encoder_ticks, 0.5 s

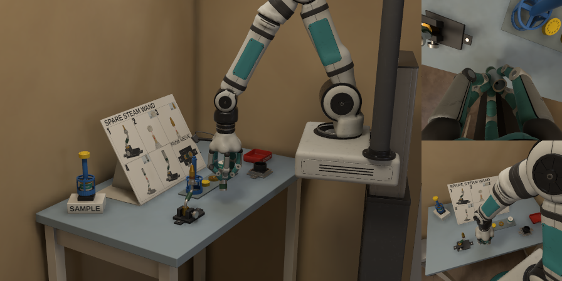R joints -8 15 139 0 27 151, 399 47 100, 0 0 -100, -80 -60 0, 7, tips 0 -14 144, 26 -7 150, 4 13 145, -4 5 142, -5 -5 141. Torso joints 698. Base. Camera 10 1860 814, 22 -93 -31, -97 -24 1
1958,2213,3629,2046,2350,3770,7,0,-14,144,26,-7,150,4,13,145,-4,5,142,-5,-5,141,698,0,0,2048

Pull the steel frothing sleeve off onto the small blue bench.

1959,2319,3618,2043,2254,3762,20,0,8,129,-26,4,107,3,-21,123,13,-18,117,18,7,119,698,0,0,2048
